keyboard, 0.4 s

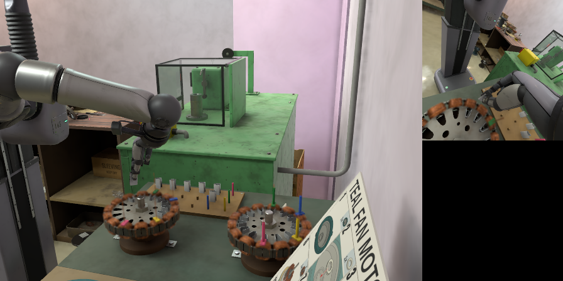R -188 327 779, -29 95 -9, -28 0 96, 0, tips 12 30 105, 13 49 105, 5 37 60, -8 34 53. Base. Camera 449, -1 31 95, 100 3 0

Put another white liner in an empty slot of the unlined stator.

> a5 f6 s39 e31 j1 x1
